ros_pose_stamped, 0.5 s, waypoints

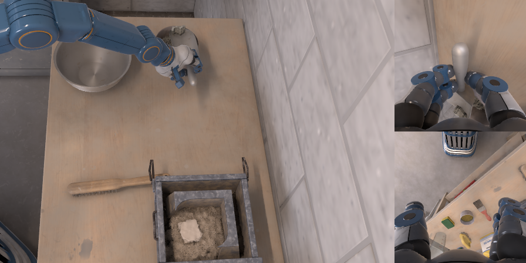R 447 26 1197, 0 0 -100, 0 100 0, 115, tips 0 -72 116, 15 70 117, -15 70 117. L 370 799 991, 25 59 -77, -40 -65 -64, 10, tips 0 18 116, 15 -16 117, -16 -14 116. Camera 851 60 2134, -25 45 -86, 76 64 12
right_pose: {position: {x: 0.4470, y: 0.0255, z: 1.1968}, orientation: {x: 0.000, y: -1.000, z: 0.000, w: 0.000}}
right_gripper: {position: 0.1146}
right_thumb: {thumb_x: 0.0000, thumb_y: -0.0716, thumb_z: 0.1158}
right_index: {index_x: 0.0153, index_y: 0.0704, index_z: 0.1174}
right_middle: {middle_x: -0.0153, middle_y: 0.0704, middle_z: 0.1174}
left_pose: {position: {x: 0.3698, y: 0.7994, z: 0.9914}, orientation: {x: -0.908, y: 0.241, z: -0.049, w: 0.339}}
left_gripper: {position: 0.0103}
left_thumb: {thumb_x: 0.0000, thumb_y: 0.0177, thumb_z: 0.1160}
left_index: {index_x: 0.0146, index_y: -0.0164, index_z: 0.1168}
left_middle: {middle_x: -0.0159, middle_y: -0.0140, middle_z: 0.1163}

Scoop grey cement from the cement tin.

right_pose: {position: {x: 0.4468, y: 0.0255, z: 1.1969}, orientation: {x: 0.000, y: -1.000, z: 0.000, w: 0.000}}
left_pose: {position: {x: 0.3663, y: 0.8096, z: 1.0030}, orientation: {x: -0.928, y: 0.136, z: -0.113, w: 0.328}}
left_gripper: {position: 0.0000}
left_thumb: {thumb_x: 0.0010, thumb_y: 0.0034, thumb_z: 0.1079}
left_index: {index_x: 0.0135, index_y: -0.0013, index_z: 0.1078}
left_middle: {middle_x: -0.0163, middle_y: -0.0067, middle_z: 0.1121}
